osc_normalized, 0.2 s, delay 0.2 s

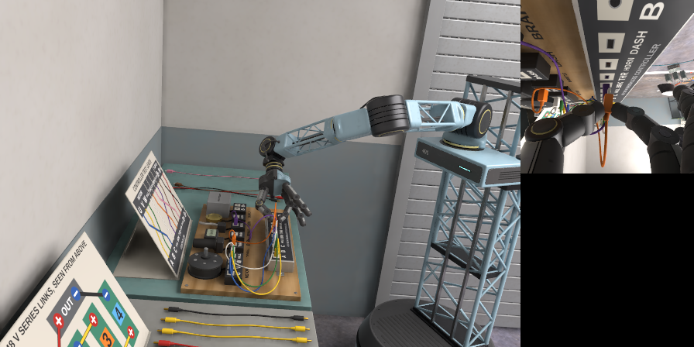R 813 -6 931, 25 75 -62, -93 37 7, 5, tips 0 -15 174, 30 95 177, 0 14 177, -30 108 171. Base. Camera 1511 1387 1612, -39 -86 -32, -92 38 8

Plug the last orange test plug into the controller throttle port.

[-0.012, -0.017, -0.030, -0.044, -0.085, 0.041, 1.00, 0.000, 0.000, 0.000, 0.000, 0.000, 0.000, 0.000, 0.000, 0.000, 0.000, 0.000, 0.000, 0.000, 0.000, 0.000]
